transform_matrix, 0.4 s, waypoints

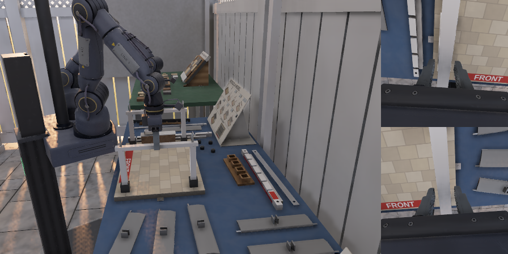R 195 -475 984, 0 0 -100, -46 -89 0, 35. L 390 -103 984, -1 0 -100, -46 -89 0, 35. Base. Camera -249 -1385 1428, 51 78 -35, 83 -55 -2
right matrix: 0.888 -0.459 -0.003 0.195 -0.459 -0.888 0.003 -0.475 -0.004 -0.001 -1.000 0.984; gripper: 0.035
left matrix: 0.889 -0.457 -0.006 0.390 -0.457 -0.889 0.005 -0.103 -0.007 -0.002 -1.000 0.984; gripper: 0.035
base: 0.000 0.000 0.000

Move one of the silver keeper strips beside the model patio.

right matrix: 0.854 -0.520 -0.005 0.207 -0.520 -0.854 0.006 -0.485 -0.007 -0.002 -1.000 1.020
left matrix: 0.889 -0.457 -0.007 0.390 -0.457 -0.889 -0.003 -0.102 -0.005 0.006 -1.000 1.014; gripper: 0.051
